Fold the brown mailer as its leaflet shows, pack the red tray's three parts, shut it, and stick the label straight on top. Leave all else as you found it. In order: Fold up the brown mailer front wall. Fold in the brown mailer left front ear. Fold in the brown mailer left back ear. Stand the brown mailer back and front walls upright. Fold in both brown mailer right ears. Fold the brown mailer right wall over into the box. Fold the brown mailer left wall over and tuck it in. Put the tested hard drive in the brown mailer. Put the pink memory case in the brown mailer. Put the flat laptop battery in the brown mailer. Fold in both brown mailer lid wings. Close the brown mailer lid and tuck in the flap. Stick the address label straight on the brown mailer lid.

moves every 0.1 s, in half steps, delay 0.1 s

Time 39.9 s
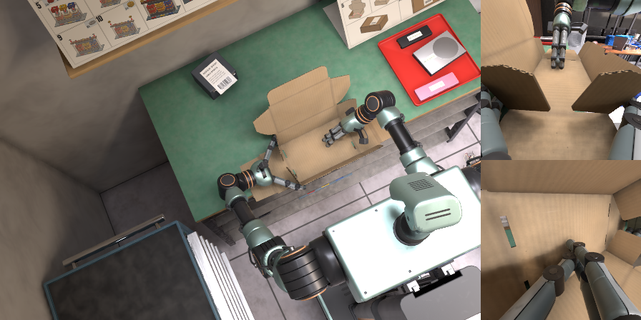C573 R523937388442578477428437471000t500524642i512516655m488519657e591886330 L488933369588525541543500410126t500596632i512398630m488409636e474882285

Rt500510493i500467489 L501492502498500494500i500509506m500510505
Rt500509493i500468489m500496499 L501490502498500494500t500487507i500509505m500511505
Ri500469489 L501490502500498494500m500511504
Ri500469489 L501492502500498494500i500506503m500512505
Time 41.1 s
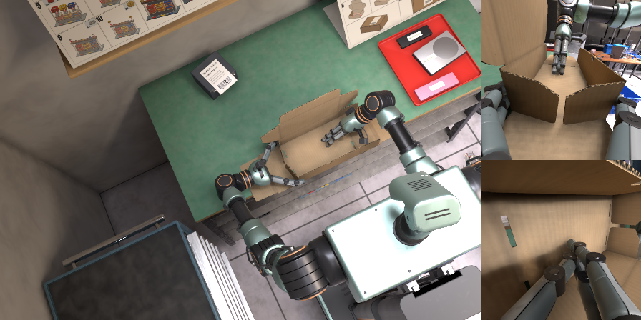C573 R523937388442578477428438471000t500524642i512517655m488522658e591886330 L487931369589519542544496410126t500583640i512419641m488419642e473882286

R532464509480524489500t500510493i500479495 L505502503i500507503
R547466517465542490500t500510493i500494499m500499498 Li500507503
R557480522452554487500t500511492i500499499m500498499 Li500508503
R561490523446558487500t500510493i500500498
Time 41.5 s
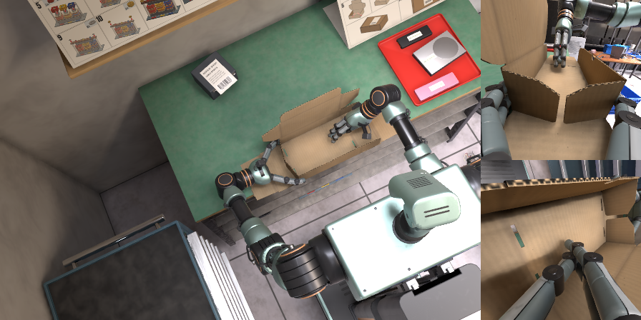C573 R528932390442578475421439494000t500524642i512514655m488517656e596886332 L487931370589519542543496410126t500583640i512420642m488419642e473882286

R562490525445558490500m500497500 Li500509504
R562492525445560490500i500498499
R562492525446560487500
R563492523444560488500t500508494i500497501 Li500510504
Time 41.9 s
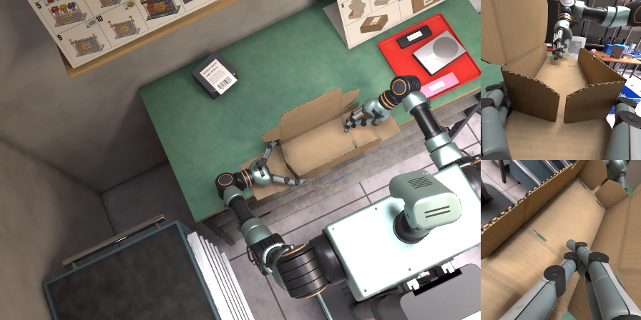C573 R541930395437572471425455549000t500526641i512517654m488520656e609885339 L487931370589519542544496410126t500583640i512421642m488420642e473882286

R561492523445558490500m500496499
R561492523447558489500i500497501
R552494520453550489500i500497500m500496498 Li500511504
R528496508475526495500
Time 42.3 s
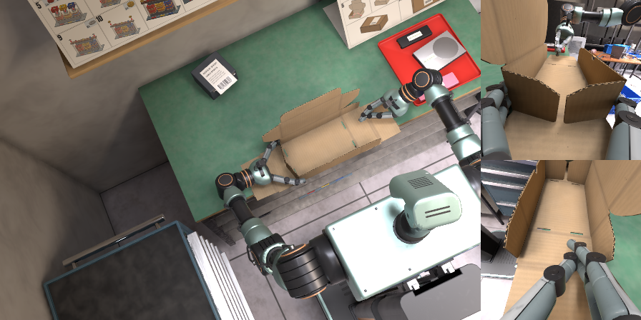C573 R554928401430566471454489588000t500525641i512518655m488519656e623881343 L487931370589519542544496410126t500583640i512421642m488420642e473882286

R507498502493508498500i500497499 Li500512505
Rm500497500
Ri500497498
Rt500504497i500500499m500499501
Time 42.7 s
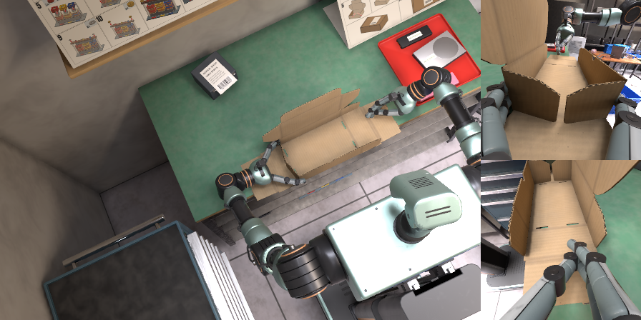C573 R558928402429564472464500593000t500526641i512518655m488519655e626880344 L487931370589519542544496410126t500584640i512421642m488420642e473882286

Rt500480509i500521500m500519502
Rt500448516i500554494m500552494
Rt500418512i500571485m500569483
Rt500397492i500572473m500569472
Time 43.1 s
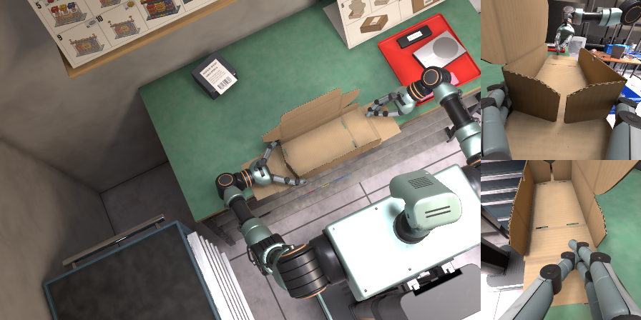C573 R557928402429564472464500593001t500514646i512531655m488533657e626880344 L487931370589519542544496410126t500584640i512422643m488420642e473882286

Rt500417473i500542477
Rt500448473i500522484m500522484
Rt500476482i500508493
Rt500491492
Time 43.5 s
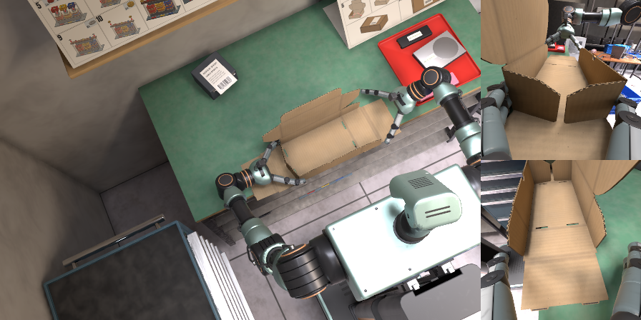C573 R557928402429564472464500593126t500406635i512601631m488600631e626880344 L487931370589519542544496410126t500584640i512422643m488420642e473882286

Rt500496497
hold
Rt500499499i500499500m500499500
R492500494499500504500t500507506i500492505m500494504
R477504486495500512500t500507505i500491505
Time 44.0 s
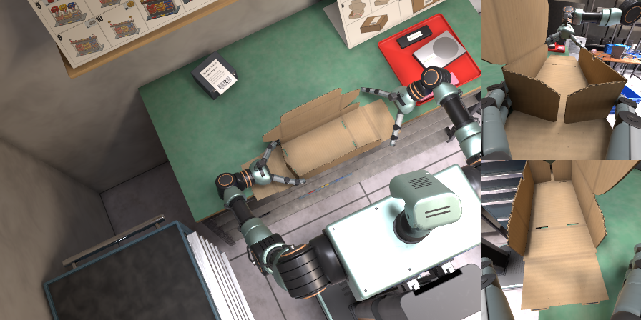C573 R557928402429564472464500593126t500396627i512603628m488603629e626880344 L487931370589519542544496410126t500584640i512422643m488420642e473882286

R467508481495500516500m500493504
R463508480493502519500t500503501
R472506483496502514500t500502500m500497501
R484502490498500507500
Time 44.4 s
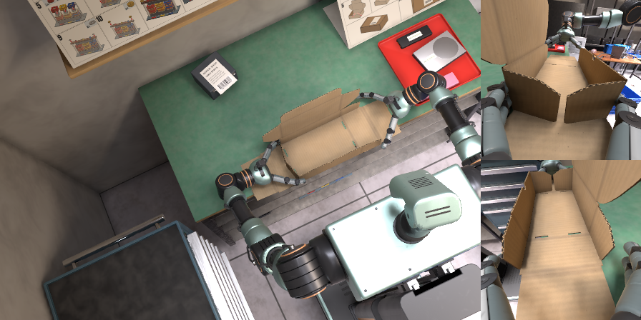C573 R551929399422556470465500593126t500404632i512594634m488595634e622882342 L487931370589519542544496410126t500584640i512422643m488420643e473882286

hold
hold
hold
Rt500503504i500494506m500493506
Rt500515511i500481510m500481510
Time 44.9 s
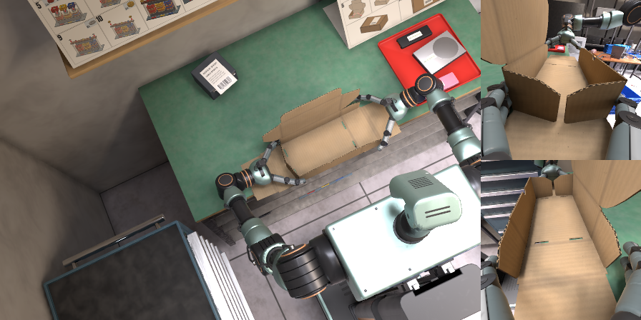C573 R549930398421553470464500593126t500405632i512593634m488594634e621882342 L487931370589519542544496410126t500584640i512422643m488420643e473882286

Rt500514510i500481510m500481510
Rt500513508i500480509m500480509
Rt500514508i500479507m500479507
Rt500513506i500479505m500480505
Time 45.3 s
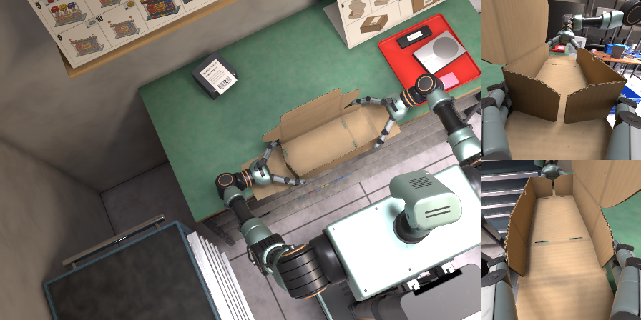C573 R549930398421553470464500593126t500418642i512576644m488575644e621882342 L487931370589519542544496410126t500584640i512422643m488420643e473882286

Rt500508504i500479504m500481504
Rt500499499i500479503m500483502
Rt500493496i500479502m500490500
Rt500490494i500480501
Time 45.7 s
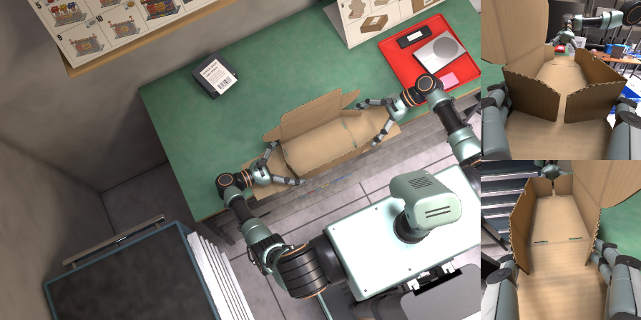C573 R549930398421553470464500593109t500427647i512555650m488552650e621882342 L487931370589519542544496410126t500584639i512422643m488420643e473882286

hold
hold
hold
Rt500527510m500496498
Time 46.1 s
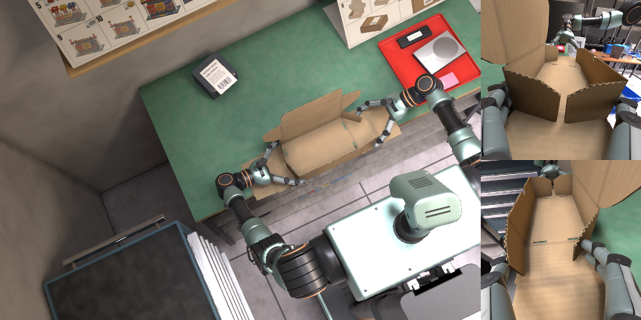C573 R549930398421553470465500594109t500417641i512539651m488547649e621882342 L487931370589519542543496410126t500585639i512422643m488421643e473882286

Rt500527510
Rt500528508m500496498
Rt500525504m500498499
Rt500517501
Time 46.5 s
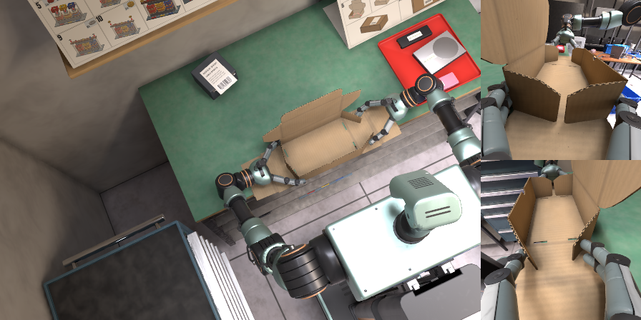C573 R549930398421553470465500594083t500440650i512538651m488542647e621882342 L487931370589519542543496410126t500585639i512422643m488421643e473882286

Rt500507499
Rt500494496
hold
hold
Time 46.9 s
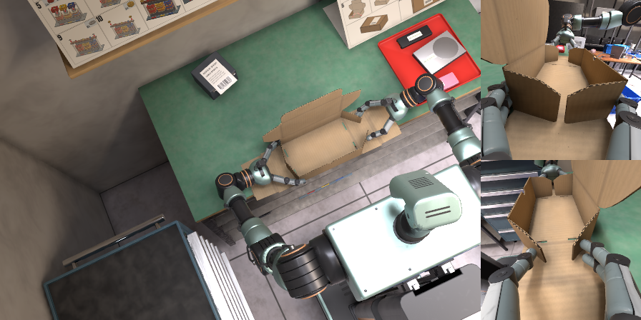C573 R549930398421553470464500593071t500451650i512538651m488541647e621882342 L487931370589519542543496410126t500585639i512422643m488421643e473882286

hold
hold
hold
R494498494 Lt500492504i500506502m500507503
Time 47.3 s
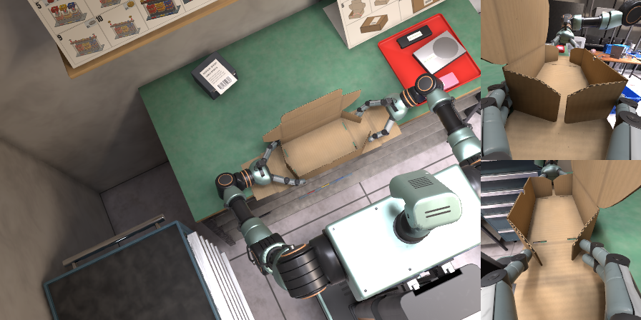C573 R549930398421553470464500593076t500446647i512537651m488541647e621882342 L487931370589519542543496410126t500585639i512422643m488421643e473882286

R487498491 Lt500499501i500501501m500501501
R482498489 Lt500501499i500499500m500499499
R482498489500502500500 Lt500502498i500498500m500498498
R482498489 Lt500503497i500497500m500497497
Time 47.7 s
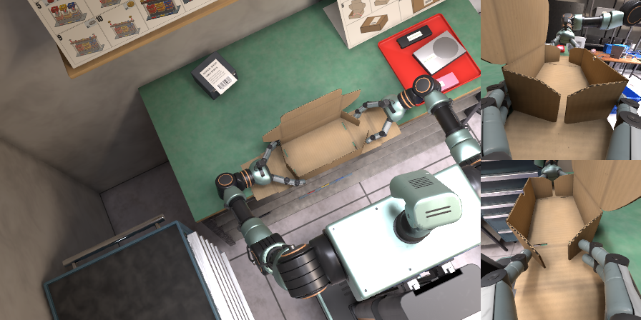C573 R547930397421553470465500594076t500445647i512535651m488541647e620883341 L487931370589519542543496410126t500587638i512420642m488419642e473882286

R482498489 Lt500504497i500496498m500495497
R482498489 Lt500504498i500491494m500494497
R484498488 Lt500501500i500505502m500498499
R484498488 Lt500495503i500511506m500503502
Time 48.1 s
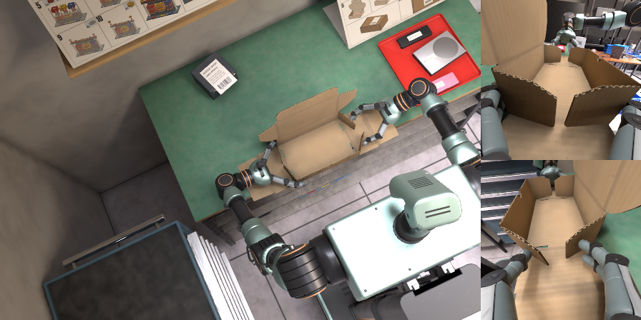C573 R544930395421553470465500594076t500445647i512536651m488541647e618884339 L487931370589519542544496410126t500593634i512412638m488413638e473882286

R484498488
R489498491
Li500506503m500501501
hold
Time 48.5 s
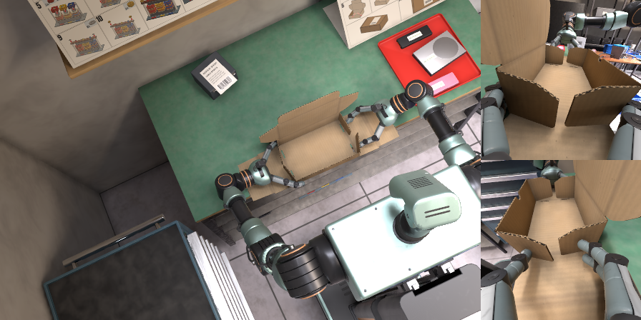C573 R541930394421553471465500594074t500446647i512534650m488541647e616884338 L487931370589519542544496410126t500591635i512417642m488416640e473882286

Rt500515498 Lt500496503
R497498497t500516498
R492498494t500518498 Lm500501500
R487498491t500517496
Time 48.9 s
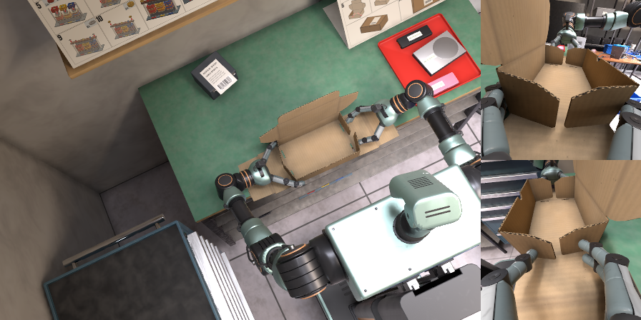C573 R541930394421553471465500594063t500458646i512536650m488541647e616884338 L487931370589519542544496410126t500589636i512417642m488416640e473882286

R489498493t500513496
Rt500505497
R498498499 Lt500496502i500506503m500501501
hold
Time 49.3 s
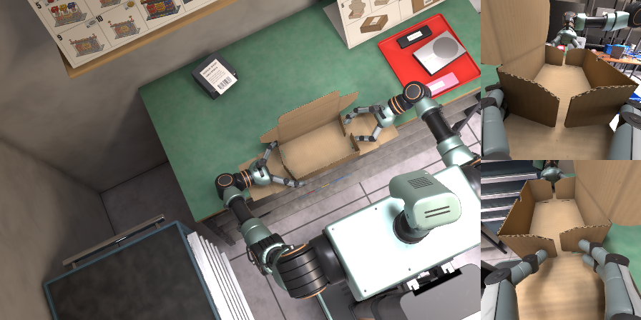C573 R540930393421553471465500594050t500471642i512536651m488541647e615885337 L487931370589519542544496410126t500589636i512418642m488416640e473882286

Lt500497502
hold
L502500499
hold
hold
Li500505502
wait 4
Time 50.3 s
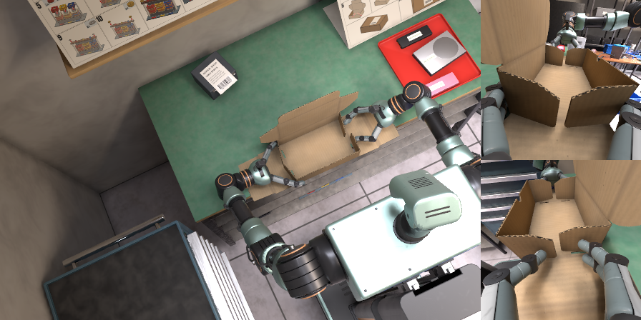C573 R539929393421553471465500594051t500470642i512535650m488541647e615885337 L487931370589519542544496410126t500589636i512419642m488416641e473882286

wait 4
R499508498
R499518498
R499524498
R499520498
R499512498 L499500498
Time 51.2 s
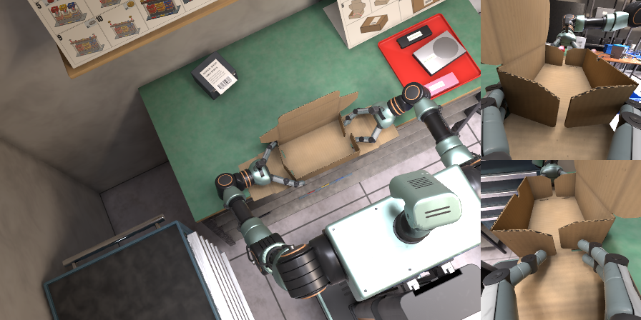C573 R539933393420553470465500594051t500470642i512534650m488541647e614885337 L487931370589519542544496410126t500589636i512419642m488416641e473882286

R501508496t500485504 L496500495
Rt500483504m500501500 L494500495
Rt500481503 L493500496t500496503i500505503
Rt500483501m500502500 Lt500495503i500506503m500502501
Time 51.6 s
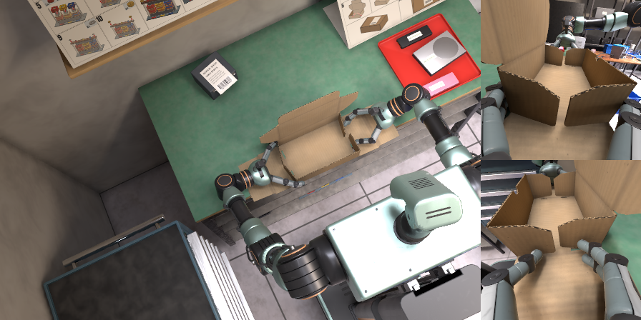C573 R539933393420552471465499594060t500460645i512534650m488541647e614885337 L486931369589519542543496410126t500589637i512419642m488416641e472882286

Rt500488501 L495498497t500493504i500507504m500504502
Rt500498501m500503500 Lt500492504i500509504m500505502
Li500510505m500506503
R503506497497502497500 Lt500493504i500511505m500506503
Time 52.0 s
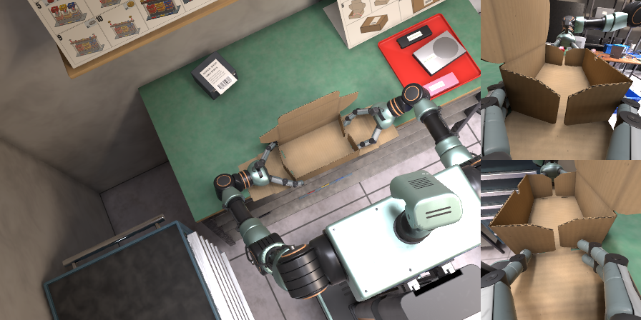C573 R539933393420552471465498594074t500446646i512534650m488541646e614885338 L486932369589519542543496410126t500586638i512419643m488418641e472882286

Lt500492504i500512505m500506503
Lt500491504m500507503
Rm500500501 Lt500490505i500513505
Rt500503500m500499501 Lt500490505m500508503
Rt500506500 Lt500489505i500514505m500509503
Rt500507500
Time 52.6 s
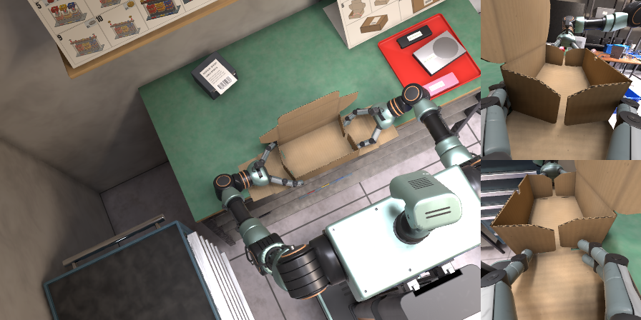C573 R539933393420552471465499594072t500448647i512534650m488541647e614885337 L485931369589519542544496410126t500585639i512421644m488420642e472882286

R503508497t500507500 Lt500487506i500515506m500509504
R503502497t500501500
R506494498t500496500 Lt500485507i500516506m500511505
R515484502500502492500t500493500i500502500m500502500
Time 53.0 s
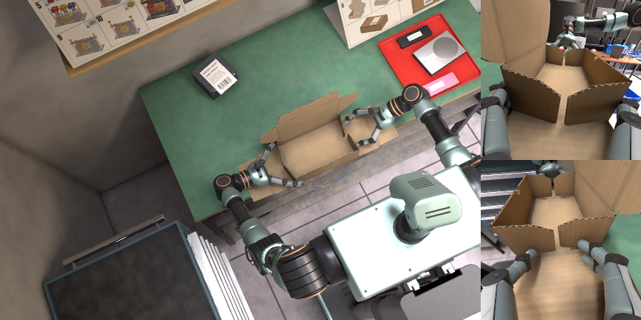C573 R539933393420553471466499594066t500454647i512534650m488541647e614885337 L485932369589519542544496410126t500585639i512421644m488420642e472882286

R531472507505502482500t500496500i500502499
R549470502507510488500t500501499i500506497
R562476490505526511500t500505499i500510497
R570480477504538528500t500507499i500507497
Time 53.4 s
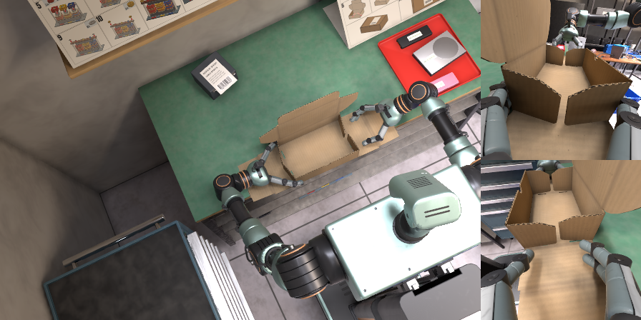C573 R547928394422559478471498596072t500450646i512538649m488542647e620884335 L485932369589519542544496410126t500586638i512421644m488420643e472882286

R569478473504540532500
R563486468507542531500i500500499
R553502463511546528500
R543518456513546521500t500501500i500499500
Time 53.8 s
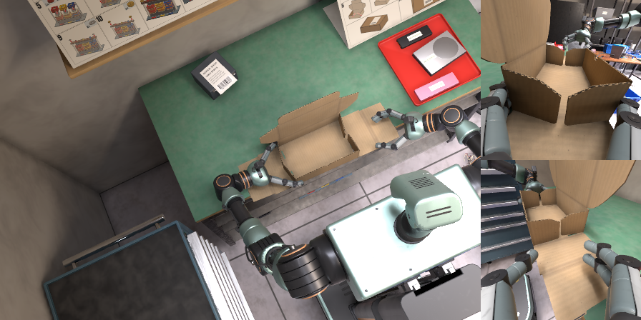C573 R560925388409541505501491600069t500456645i512543647m488542647e645877320 L485931369589519542544496410126t500586638i512421644m488420643e472882286

R534532446517548516500
R528540439520550511500
R525546438520550511500
R522548443517548509500
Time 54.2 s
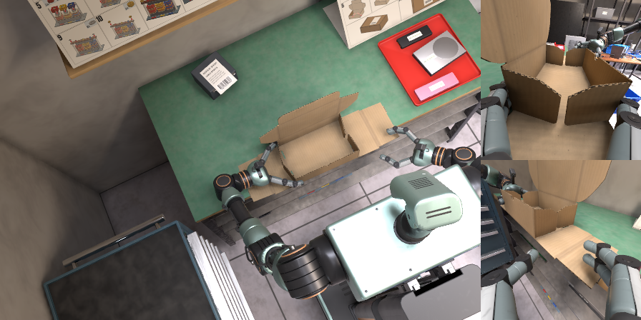C573 R567932378413528541537481591068t500457646i512542647m488542647e648871298 L485931369589519542544496410126t500586638i512421644m488420643e472882286

R519546452517546509500
R516554470514534506500
R510572493
R504562507502504501500
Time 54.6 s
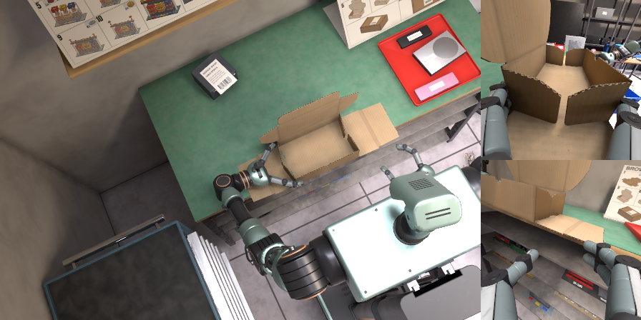C573 R571943370427518566561475575068t500457646i512542647m488542647e635872283 L485931369589519542544496410126t500586638i512421644m488420643e472881286

R502530508
R502506501
hold
hold
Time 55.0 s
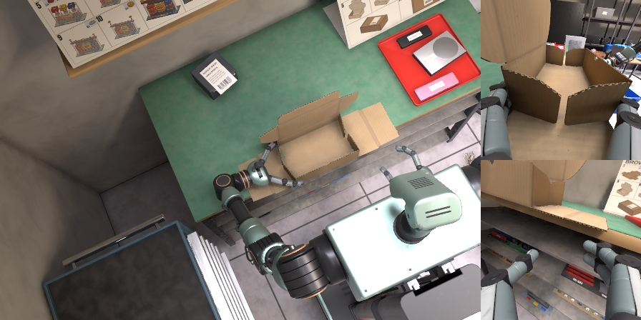C573 R572949372427517567562475574068t500457646i512542647m488542647e631876287 L485931369589519542544496410126t500586639i512421644m488420643e472881286

R483498534
R469492564501500498500
R476466551505500496500
R493444517508498491500
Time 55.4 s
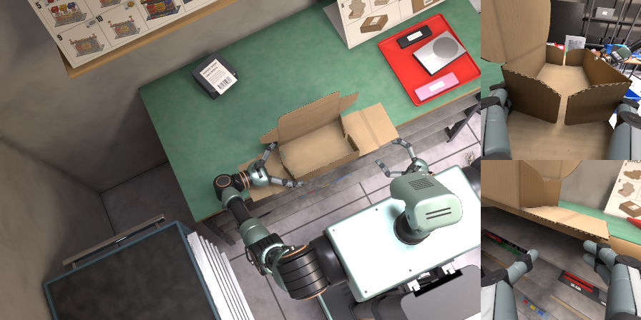C573 R568948380428517567562474574068t500457646i512542647m488542647e629878291 L485932369589519542544496410126t500586638i512421644m488420643e472881286

R499434498510496486500 Lt500485506m500512504
R497430497516494483500
R493432496520490477500
R489440497521486473500
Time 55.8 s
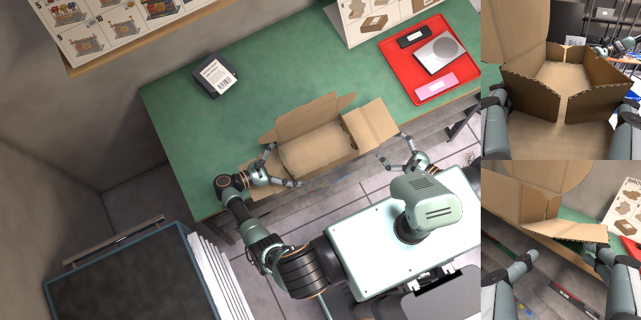C573 R567934380427519566556461573068t500457646i512542647m488542647e635874286 L485931369589519542544496410126t500585638i512421644m488421643e472882286

R491460499514490479500
R496484499
hold
hold
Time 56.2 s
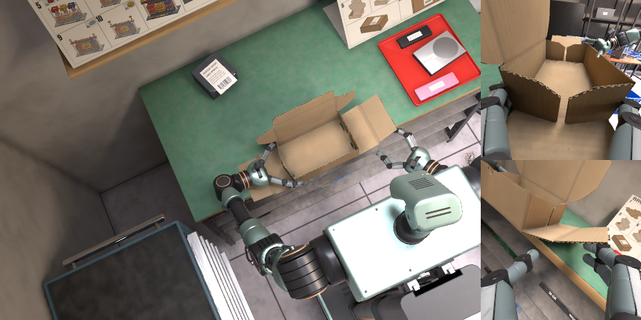C573 R565928380426523563546449572068t500457646i512542647m488542647e639871284 L485931369588519543544496410126t500586638i512421644m488421643e472882286

R494486500509490489500
R487472500516478478500
R484468501519474473500
R484468501521474473500
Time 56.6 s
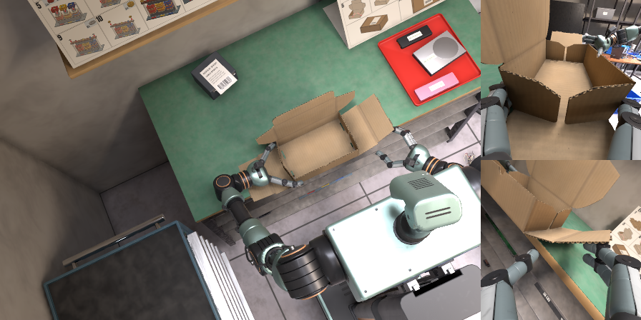C573 R563925380423526558533439572068t500457646i512542647m488542647e641871285 L485931369589519543544496410126t500586638i512421644m488421643e472882286

R484468501521474473500
R485470500517476474500
R490478501512484484500
Ri500501500
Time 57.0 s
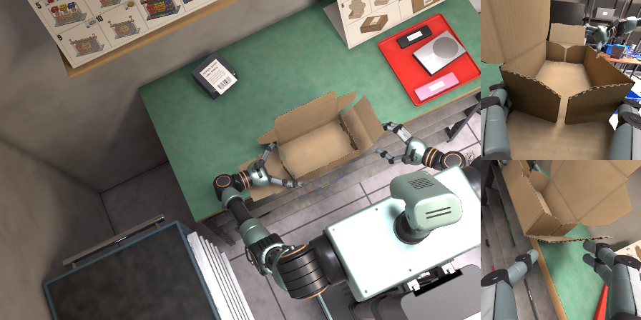C573 R560919380419534548508426567068t500457646i512541647m488542647e646869289 L485931369589519542544496410126t500586638i512421644m488421643e472882286

R499498498502500499500
hold
hold
R499498498 Lt500489505i500511504m500509503
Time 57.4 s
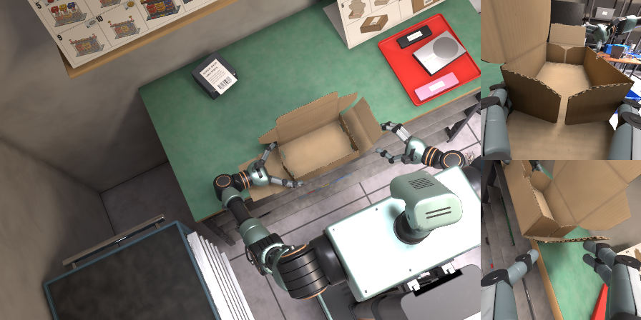C573 R560918380419534548507425566068t500457646i512542647m488542647e646869289 L485931369589519542544496410126t500586638i512421644m488421643e472882286

R498498499 Lt500496502i500504501m500503501
R498496499i500502500 Lt500501500i500499500m500499500
R498496499 Lt500501500i500499500m500499500
R497496497 L501500498498502499500
L501502498495502497500m500501500
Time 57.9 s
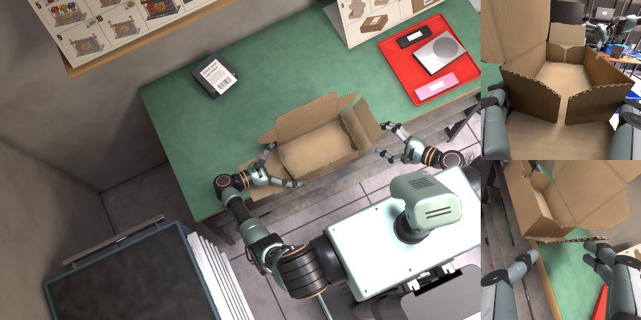C573 R559918380419534548507425566068t500457646i512543646m488542647e646870289 L485932369589519542544496410126t500588637i512419643m488419642e472881286

R498498499 Lt500497501
R498498499 Li500503501
R498498499i500500501 Lm500503501
Ri500499501 Lt500497501i500504501
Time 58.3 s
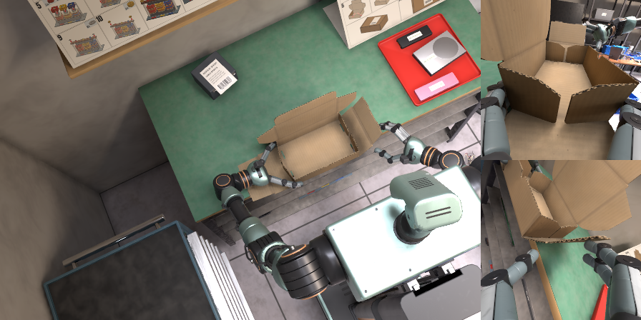C573 R559918380419534548507425566069t500457646i512543646m488542647e645870289 L485932369589519541543494410126t500589636i512418642m488418641e471881287

Lt500496502i500504502
Ri500499500 Lt500502499m500498499
Lt500501500m500499500
R500498500 Li500501500m500500501
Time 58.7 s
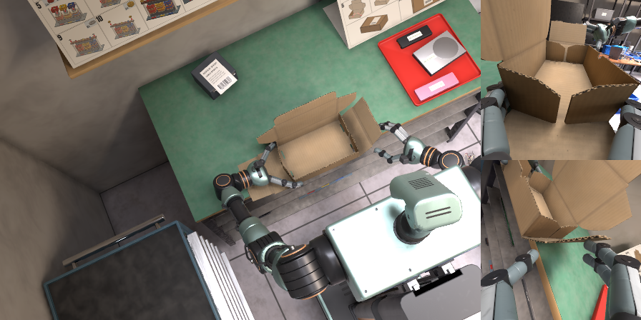C573 R559918380419534548507425566069t500457646i512543647m488542647e645870289 L485932369589519541543494410126t500589636i512419642m488418641e471881287

R498498501i500499500 Lt500498501m500501501
Li500501500
R498498501i500499499
hold
